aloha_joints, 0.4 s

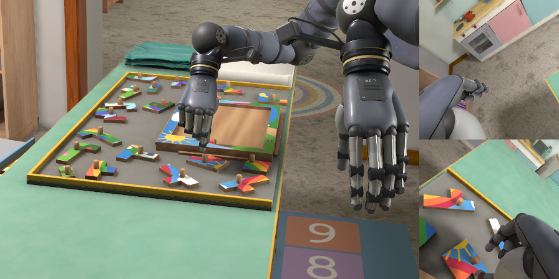R joints 16 34 -29 109 60 -73 -37, 440 -131 61, 0 0 -100, 32 95 0, 17, tips 15 24 125, 15 70 126, 6 44 74, -10 40 66, -21 39 59. L joints 82 86 -90 135 55 -109 127, 360 431 231, 0 0 -100, -17 -99 0, 96, tips 15 12 123, 21 -106 124, 4 -106 125, -13 -107 122, -28 -104 102. Torso joints 721. Base. Camera 707 1185 595, -19 -91 -37, -98 19 5
[1.435, 1.499, -1.570, 2.364, 0.965, -1.895, 2.210, 1.00, 0.015, 0.012, 0.123, 0.021, -0.106, 0.124, 0.004, -0.106, 0.125, -0.013, -0.107, 0.122, -0.028, -0.104, 0.102, 0.284, 0.595, -0.511, 1.894, 1.053, -1.280, -0.642, 0.18, 0.015, 0.024, 0.125, 0.015, 0.070, 0.126, 0.006, 0.044, 0.074, -0.010, 0.040, 0.066, -0.021, 0.039, 0.059, 0.721, 0.000, 0.000, 0.000]

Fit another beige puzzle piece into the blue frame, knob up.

[1.435, 1.500, -1.570, 2.363, 0.964, -1.894, 2.209, 1.00, 0.015, 0.012, 0.123, 0.021, -0.106, 0.124, 0.004, -0.106, 0.125, -0.013, -0.107, 0.122, -0.028, -0.104, 0.102, 0.280, 0.582, -0.520, 1.893, 1.029, -1.270, -0.624, 0.18, 0.015, 0.025, 0.125, 0.014, 0.070, 0.126, 0.006, 0.044, 0.073, -0.010, 0.040, 0.066, -0.022, 0.039, 0.059, 0.721, 0.000, 0.000, 0.000]
